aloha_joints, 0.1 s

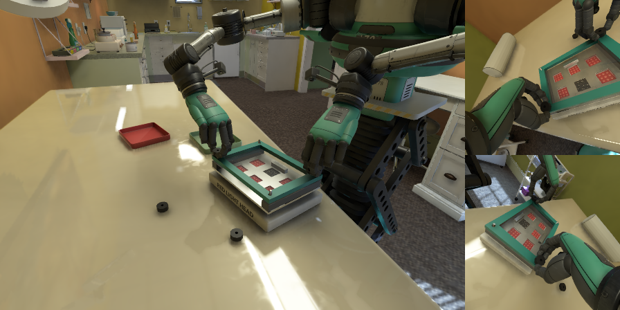R joints 79 42 -88 83 -66 62 113, 491 -102 96, 0 0 -100, -12 99 0, 17, tips 16 32 123, 24 65 125, 6 64 124, -10 40 62, -21 40 56. L joints 98 41 -118 136 -141 85 -63, 358 90 97, -1 -1 -100, -98 -21 2, 17, tips 14 -29 124, 23 -61 125, 6 -60 124, -10 -40 64, -22 -40 58. Torso joints 306. Base. Camera 780 372 380, -51 -72 -47, -82 58 1
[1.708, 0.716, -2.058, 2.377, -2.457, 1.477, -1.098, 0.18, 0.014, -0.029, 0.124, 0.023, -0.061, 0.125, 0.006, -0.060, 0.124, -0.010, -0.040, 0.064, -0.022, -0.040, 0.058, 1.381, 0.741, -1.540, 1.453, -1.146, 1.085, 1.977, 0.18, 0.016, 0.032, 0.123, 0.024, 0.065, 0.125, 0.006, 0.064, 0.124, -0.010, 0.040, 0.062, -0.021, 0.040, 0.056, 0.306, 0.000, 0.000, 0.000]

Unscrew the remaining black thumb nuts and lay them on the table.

[1.628, 0.555, -1.949, 2.236, -2.244, 1.751, -0.726, 0.02, 0.018, -0.054, 0.116, 0.022, -0.051, 0.122, 0.006, -0.052, 0.121, -0.010, -0.040, 0.061, -0.020, -0.040, 0.056, 1.391, 0.569, -1.522, 1.205, -1.080, 1.396, 1.537, 0.02, 0.017, 0.051, 0.116, 0.022, 0.055, 0.122, 0.005, 0.054, 0.121, -0.010, 0.040, 0.059, -0.021, 0.040, 0.054, 0.306, 0.000, 0.000, 0.000]
